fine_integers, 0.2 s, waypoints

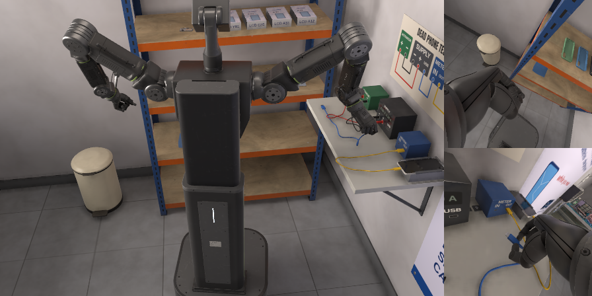R 150 -598 72, 8 -16 -98, -77 -64 4, 2, tips 16 29 90, 15 49 91, 5 38 53, -8 36 47, -18 35 43. L 273 393 113, 25 -78 -57, -53 -60 60, 0, tips 18 -37 68, 15 -40 105, 5 -37 63, -8 -33 56, -19 -32 50. Base. Camera -1220 -173 1026, 79 10 -60, 9 -99 -4
15023,-59820,7223,27395,-12795,2093,212,1573,2859,9032,1540,4903,9104,534,3759,5307,-820,3564,4734,-1838,3527,4300,27297,39332,11335,21869,-4947,5913,0,1793,-3719,6784,1482,-4008,10462,500,-3676,6273,-815,-3344,5560,-1906,-3232,5020,0,0,0

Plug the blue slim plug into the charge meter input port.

13670,-61454,6723,25597,-15140,2800,0,1589,3915,8453,1724,3890,8509,536,3766,5308,-832,3491,4703,-1790,3454,4346,27293,39314,11345,21874,-4948,5917,0,1839,-3825,6831,1497,-3900,10467,500,-3655,6284,-822,-3354,5587,-1894,-3233,5099,-12,4,1
